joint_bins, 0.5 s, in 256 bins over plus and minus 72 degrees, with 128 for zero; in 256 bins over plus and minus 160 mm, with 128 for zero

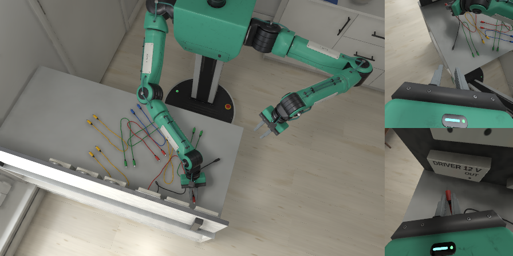R joints 60 -7 -67 52 28 -56 35, 778 158 75, 59 26 -77, 41 -91 0, 12. L joints 112 82 -100 126 100 -74 11, 476 344 323, 27 -29 -92, -57 -82 9, 31. Torso joints 722. Base. Camera 1031 149 1468, -39 -7 -92, -30 95 6

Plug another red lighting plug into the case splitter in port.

129 143 133 167 117 88 160 1 128 128 128 128 128 128 128 71 128 128 128 128
